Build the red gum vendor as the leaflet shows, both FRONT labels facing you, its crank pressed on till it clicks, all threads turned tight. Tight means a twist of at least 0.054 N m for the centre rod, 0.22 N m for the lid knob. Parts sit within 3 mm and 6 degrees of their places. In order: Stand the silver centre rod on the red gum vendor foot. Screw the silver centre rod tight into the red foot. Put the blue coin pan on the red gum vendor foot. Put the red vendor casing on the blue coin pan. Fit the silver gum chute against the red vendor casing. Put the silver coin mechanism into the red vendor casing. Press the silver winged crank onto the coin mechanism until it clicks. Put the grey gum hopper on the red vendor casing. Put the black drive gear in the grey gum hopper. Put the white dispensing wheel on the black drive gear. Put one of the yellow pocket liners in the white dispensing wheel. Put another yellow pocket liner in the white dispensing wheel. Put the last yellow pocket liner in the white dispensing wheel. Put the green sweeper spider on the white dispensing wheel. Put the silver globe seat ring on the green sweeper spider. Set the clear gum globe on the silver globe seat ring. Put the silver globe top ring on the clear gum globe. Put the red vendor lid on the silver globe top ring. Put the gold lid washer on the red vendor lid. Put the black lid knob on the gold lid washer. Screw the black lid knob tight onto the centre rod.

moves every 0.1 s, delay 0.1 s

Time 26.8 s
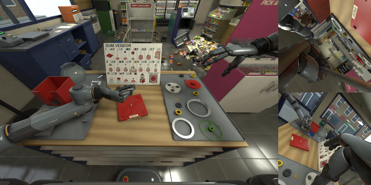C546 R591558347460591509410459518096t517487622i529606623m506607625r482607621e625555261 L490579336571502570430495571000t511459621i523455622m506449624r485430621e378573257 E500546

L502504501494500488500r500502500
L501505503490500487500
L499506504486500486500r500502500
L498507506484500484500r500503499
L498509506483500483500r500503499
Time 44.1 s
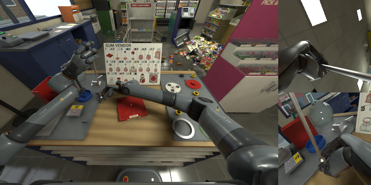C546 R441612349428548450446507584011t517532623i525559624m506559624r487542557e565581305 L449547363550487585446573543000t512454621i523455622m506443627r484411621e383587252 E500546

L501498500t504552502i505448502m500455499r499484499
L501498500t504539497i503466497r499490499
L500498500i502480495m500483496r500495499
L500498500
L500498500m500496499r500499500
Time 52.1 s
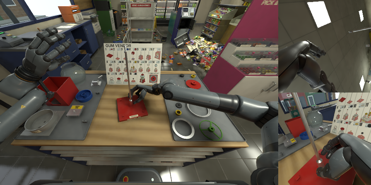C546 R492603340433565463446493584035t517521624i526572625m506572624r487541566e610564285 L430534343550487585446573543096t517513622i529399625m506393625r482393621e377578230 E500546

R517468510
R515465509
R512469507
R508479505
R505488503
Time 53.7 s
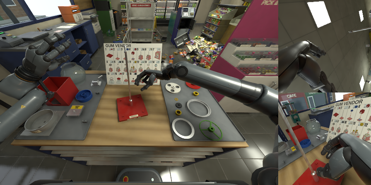C546 R502583346434565463446493584035t517521624i526572625m506572624r487541567e614557282 L430534343550487585446573543096t517513622i529399625m506393625r487460574e377578230 E500546

Lr500500495
R500499500 L500499500r500499496
R500496500e500493500 L500496500e499494500
R500492500e500489500 L500492500e499490500
R500488500e500487500 L500489499e500488500
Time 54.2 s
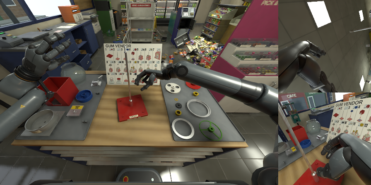C546 R502583346434565463446493584035t517521624i526572625m506572624r487541567e614557282 L430534343550487585446573543096t517513622i529399625m506393625r487460567e377578229 E500546

R500485500e500485500 L500485499e500485500
R500481500e500482500 L500481500e500481500
R500478500e500479500 L500478500e500478501
R500475499e500477500 L500476500e500477501
R500473499e500476500 L500474500e499477501
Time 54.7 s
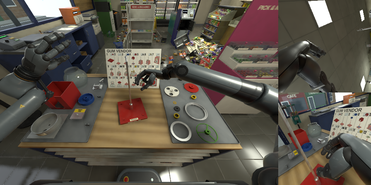C546 R502583346434565463446493584035t517521624i526572625m506572624r487541567e614557282 L429534343550487585446573543096t517513622i529399625m506393625r487460567e377578230 E500546

R500477500e500479500 L500477499e499479501
R500482500e500482500 L500481499e500482500
R500482500e500482500 L500482500e500482500
R500482500e500482500 L500482500e500482501
R500482500e500482500 L500482500e500482501
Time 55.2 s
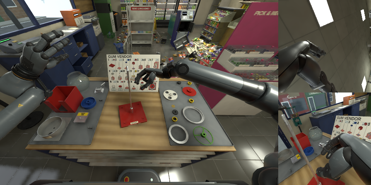C546 R502581346434565463446493584035t517521624i526572625m506572624r487541567e614556282 L429532343550487585446573543096t517513622i529399625m506393625r487460567e377577230 E500546

R500482500e500482500 L500482500e500482501
R500482500e500483500 L500482500e500482501
R500484500e500483500 L500483500e501483500
R500482500e500481500 L500481500e501481500
R500479500e500478500 L501479500e500479500
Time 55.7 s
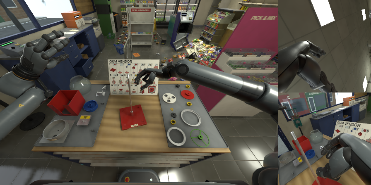C546 R502582346434565463446493584035t517521624i526572625m506572624r487541567e614556282 L429533343550487585446573543096t517513622i529399625m506393625r487460567e377578230 E500546

R500479499e500479500 L501479499e500479500
R500478499e500479500 L500479499e500479500
R500479500e500479500 L500479500e500479500
R500479500e500479500 L500479500e500479501
R500480500e500480500 L500480500e500480500
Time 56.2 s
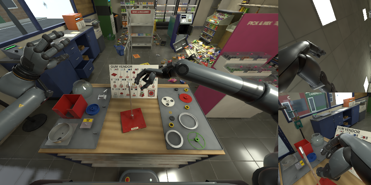C546 R502581346434565463446493584035t517521624i526572625m506572624r487541567e614556283 L430533343550487585446573543096t517513622i529399625m506393625r487460567e377578230 E500546

R500479500e500480500 L500480500e500480500
R500481500e500480500 L500480500e500480500
R500480500e500480500 L500480500e500480500
R500480500e500480500 L500480500e500480500
R500479500e500479500 L500479500e500479500
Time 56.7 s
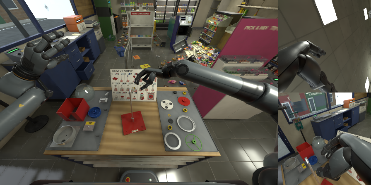C546 R502581346434565463446493584035t517521624i526572625m506572624r487541567e614556283 L429533343550487585446573543096t517513622i529399625m506393625r487460567e377578230 E500546

R501479500e500480500 L500479499e500479500
R501481500e500480500 L500481499e500480500
R500481499e500480500 L500480500e500481500
R500481499e500481500 L500481500e500481501
R500481500e500482500 L500481500e500481500
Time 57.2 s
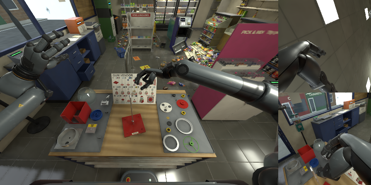C546 R502581345434565463446493584035t517521624i526572625m506572624r487541567e614556282 L429532343550487585446573543096t517513622i529399625m506393625r487460567e377578230 E500546

R500481500e500482500 L500481500e500481500
R500481500e500481500 L500481500e500481500
R500483500e500481500 L500484500e501482500
R500487500e500483500 L500487500e501483499
R500491500e500488500 L500490499e501489499
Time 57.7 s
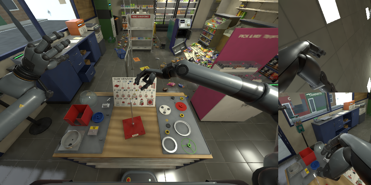C546 R502582346434565463446493584035t517521624i526572625m506572624r487541567e614557282 L429534343550487585446573543096t517513622i529399625m506393625r487460567e377578230 E500546

R500495500 Le500494500
L500498500
hold
hold
hold
R505498500502499500500 L502498501499501499500
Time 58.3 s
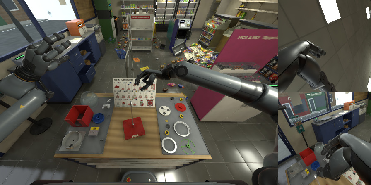C546 R502583346434565463446493584035t517521624i526572625m506572624r487541567e614556282 L429534343550487585446573543096t517513622i529399625m506393625r487460567e377577229 E500546

R512496500504498499500 L503496504497501498500t500497501i500501500m500503500
R522493500506496498500 L505492507493501496500t500492502i499506500m500508500
R532490500509494498500 L507488510490502494500t500488502i499509500m500512500
R541487500512493498500 L510486513488503492500t500490501i499507499m500512500
R547486500513491497500 L511484515487504491500t500489500i499507499m500512500
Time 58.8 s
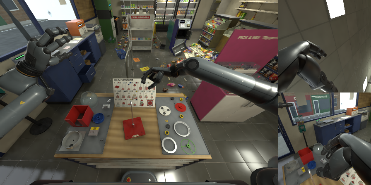C546 R514580346438571467441485579035t517521624i526572625m506572624r487541567e618555277 L432531347552494585453581535082t517503624i528407626m506403625r487460567e376575232 E500546

R551485500514490496500 L511483516486504491500t500490499i499509499m500512500
R551485500514491497500e510490479 L510483516485503491500t500490500i499510500m500512500e498496509
R550485500514491497500e508489481 L510483516485503490500t500489500i499511500m500512500e499493517
R551484500515490496500e506492483 L512482515485504490500t500489500i499512500m500512500e499491519
R552484500515490496500e506494487 L514483514485504491500t500490500i499512500m500512500
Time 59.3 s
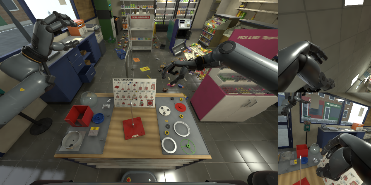C546 R541572346447582479427469561035t517521624i526572625m506572624r487541567e624550265 L438522355559507580471595513051t517488624i526421625m506421625r487460567e375571242 E500546

R552485500514490496500e504494489 L516482513485504492500t500491500i499511500m500511500
R553485500514490496500e503494491 L517482513484505492500t500491500i499506500m500505500
R552485500515490497500e502495493 L518482513484505492500t500500499i500502500
R551486500515490497500 L518482512484504492500t500494499i500505499m500505499r500500498
R548487500513491496500 L517483512484504492500t500497500i500501500m500502500r500500499
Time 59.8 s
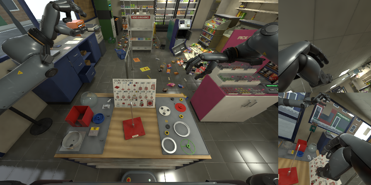C546 R570564347456589496416460537035t517521624i526572625m506572624r487541567e626547258 L448513362568520570486598486029t517478623i525433625m506432625r487460567e375564253 E500546

R543488500511492496500 L518484511484504492500
R536491500510493497500 L519487510484504493500t500499500i500499500m500499500r500500501
R525493500507495498500 L520490508484505493500t500498500
R515496500504497499500 L521492507484505494500
R507498500 L522494506484504495500t500499500
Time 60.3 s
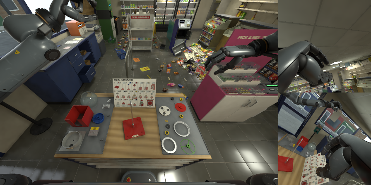C546 R589559347460591509411459518035t517521624i526572625m506572624r487541567e626548258 L459507367578530555496590457023t517473623i525434624m506434624r487460567e378559264 E500546

L523495506483504494500
L523496505483504494500
L524496505483504495500
L524496503483504496500
L524497501483503497500
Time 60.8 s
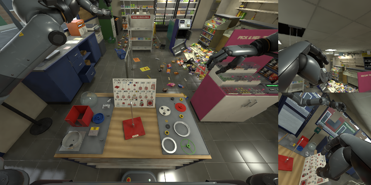C546 R591559347460591509410459518035t517521624i526572625m506572624r487541567e626548258 L473505370585537537499571430022t517473623i525434624m506434624r487459567e383556276 E500546

L524498499483503498500
L525498498482503498500
L525498497482502498500
L524499497483502499500
L523499497483502500500
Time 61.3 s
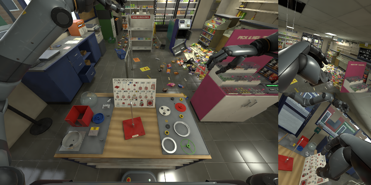C546 R591559347460591509410459518035t517521624i526572625m506572624r487541567e626548258 L486504368588543518497544410022t517473623i525434624m506434624r487459567e390551287 E500546

L522499495483501500500
L521499493483501501500
L521499491482500502500
L521499490482499503500e515479511
Re500495499 L521500490482499504500
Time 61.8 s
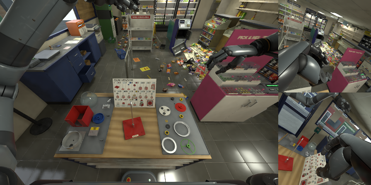C546 R591558347460591509410459518035t517521624i526572625m506572624r487541567e626548258 L499504364588548501495511401022t517473623i525434624m506434624r487459567e398543295 E500546

L518500489483499505500
L516501488483498506500
L513504488483497507500
L512506487484496507500
L509508487485495508500
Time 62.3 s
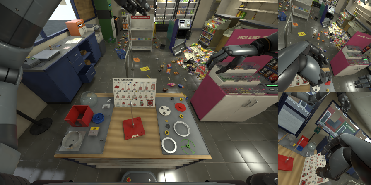C546 R591558347460591509411459518035t517521624i526572625m506572624r487541567e626546258 L507505357582555487500477403022t517473623i525434624m506434624r487459567e407533300 E500546

L508509486485495509500
L506513486487495510500
L503520487488495510500
L500529488489494510500
L498537488489493511500
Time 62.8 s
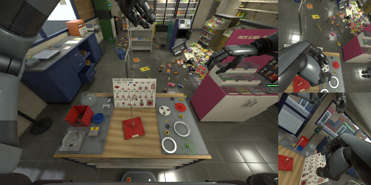C546 R591558347460591509411459518035t517521624i526572625m506572624r487541567e626546258 L510514350573565480516455412022t517473623i525434624m506434624r487459567e413526302 E500546

L495544489490492512500e497502499
L493549489492492512500e494504498
L492549489493493512500
L492550489492492512500
L491550490493492512500
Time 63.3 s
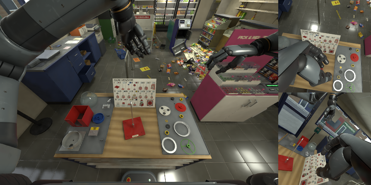C546 R591558347460591509411459518035t517521624i526572625m506572624r487541567e626546258 L507540344561576478540447425022t517473623i525434624m506434624r487459567e411528301 E500546

L489550492495492512500
L487550493497492512500
L486550493498492511500
L485548494498492511500
L485548494498492512500e499507501
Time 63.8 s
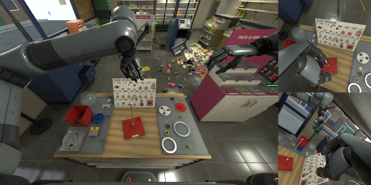C546 R591558347460591509411459518035t517521624i526572625m506572624r487541567e626546258 L499569339546587481562453437022t517473623i525434624m506434624r487459567e409535301 E500546

L486547494498492511500
L486547494499492511500
L488543495499493510500
L490535496499494508500
L492524497499496506500
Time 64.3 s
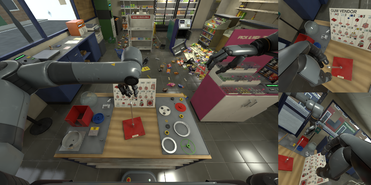C546 R591558347460591509411459518035t517521624i526572625m506572624r487541567e626546258 L491594337531594484578465449022t517473623i525434624m506434624r487459567e410541303 E500546

L495515498500498504500
L498507499500499502500
hold
hold
hold
L500504500
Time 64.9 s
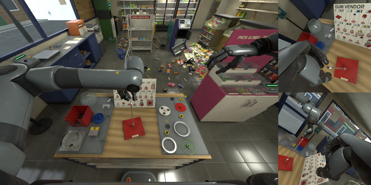C546 R591558347460591509411459518035t517521624i526572625m506572624r487541567e626546258 L489600336526595484582469451022t517473623i525434624m506434624r487459567e411544304 E500546

L499510500
L499516500
L499518500
L500514500
L500509500
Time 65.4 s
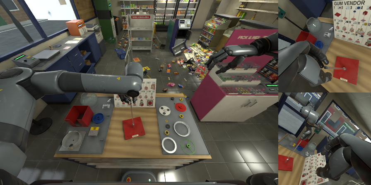C546 R591558347460591509411459518035t517521624i526572625m506572624r487541567e626546258 L489607336526595484582469451022t517473623i525434624m506434624r487459567e411546304 E500546

L500504499
L500501499
hold
hold
Lt500496500i500504500m500505500
hold
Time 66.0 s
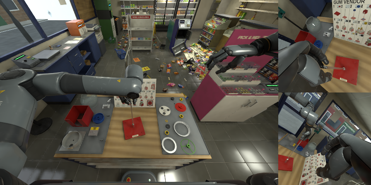C546 R591558347460591509411459518035t517521624i526572625m506572624r487541567e626546258 L489608336527595484582469451022t517473623i525434624m506434624r487459567e411548304 E500546

Lt500496500i500504500
Lt500496500i500505500m500505500
Lt500496500m500505500
Lt500496500i500505500m500505500
Lt500496500i500505500m500505500
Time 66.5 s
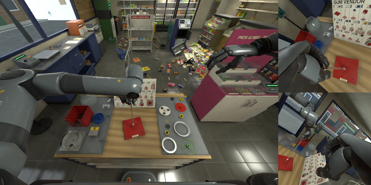C546 R591558347460591509411459518035t517521624i526572625m506572624r487541567e626546258 L489608336527595484582469451008t517466623i525441625m506442625r487459567e411548304 E500546

Lt500496500i499506500m500505500
Lt500496500i499507499m500505499
Lt500496500m500504499
L501500499500509500500t500496500
L502500499500524500500t500499499m500502499
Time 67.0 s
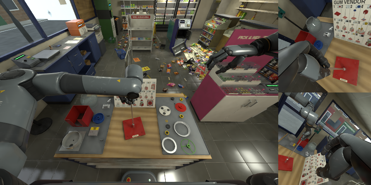C546 R591558347460591509410459518035t517521624i526572625m506572624r487541567e626546258 L489608336526595484581469450000t517461624i524445625m506447625r487459567e411548304 E500546

L502500498500537500500t500495498i500506498m500503498r500500498e489493493
L501500498500547500500t501492496i499507497m500505497r500500497
L501500499500552500500t501491497
L501499498500553500500r500500497
L500499498500553500500r500500497
